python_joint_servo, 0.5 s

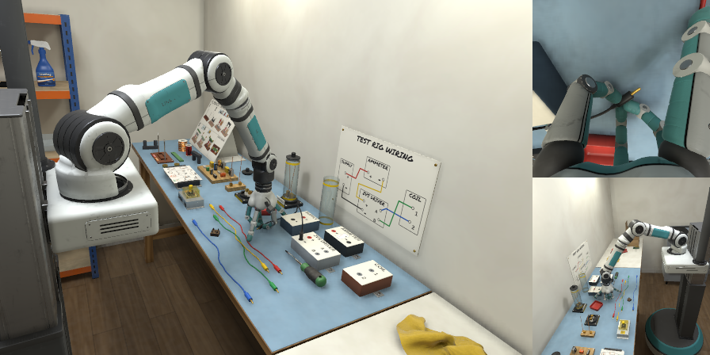R joints -23 62 83 -4 35 -85, 612 225 0, 2 -3 -100, -36 93 -4, 8, tips 0 -13 132, 111 -36 131, 6 9 132, -7 10 132, -111 -36 131. Torso joints 784. Base. Camera 2 -814 665, 47 80 -36, 87 -48 7
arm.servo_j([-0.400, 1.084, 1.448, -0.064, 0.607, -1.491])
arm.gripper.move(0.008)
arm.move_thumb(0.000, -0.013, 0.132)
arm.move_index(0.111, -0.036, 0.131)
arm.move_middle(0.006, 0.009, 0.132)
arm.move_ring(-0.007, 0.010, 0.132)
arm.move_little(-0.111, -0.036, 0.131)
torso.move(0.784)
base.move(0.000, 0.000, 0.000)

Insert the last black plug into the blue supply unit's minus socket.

arm.servo_j([-0.400, 1.044, 1.471, -0.063, 0.624, -1.492])
arm.gripper.move(0.000)
arm.move_thumb(0.000, -0.003, 0.125)
arm.move_index(0.100, -0.032, 0.141)
arm.move_middle(0.001, 0.001, 0.126)
arm.move_ring(-0.002, 0.002, 0.126)
arm.move_little(-0.100, -0.032, 0.140)
